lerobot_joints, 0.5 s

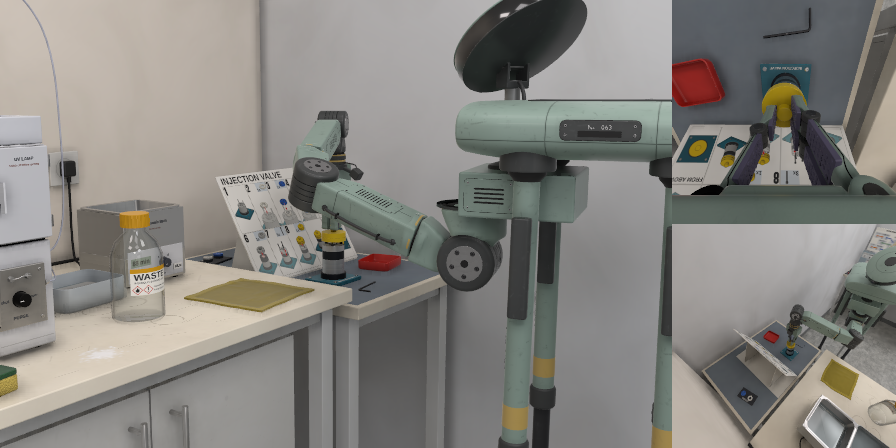R joints -3 109 77 77 74 106 114, 667 -346 153, 0 0 -100, 22 98 0, 17. Torso joints 594. Base. Camera -141 1464 477, 40 -90 -16, -91 -40 0
{"j1.pos": -3.1, "j2.pos": 108.9, "j3.pos": 76.8, "j4.pos": 77.0, "j5.pos": 73.8, "j6.pos": 106.3, "j7.pos": 114.0, "grip.pos": 15, "t1.pos": 594.4, "forward.pos": 0.0, "left.pos": 0.0, "turn_left.pos": 0.0}

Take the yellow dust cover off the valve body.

{"j1.pos": 11.6, "j2.pos": 107.6, "j3.pos": 82.4, "j4.pos": 59.9, "j5.pos": 78.1, "j6.pos": 104.9, "j7.pos": 118.2, "grip.pos": 7, "t1.pos": 594.2, "forward.pos": -0.1, "left.pos": 0.0, "turn_left.pos": 0.0}
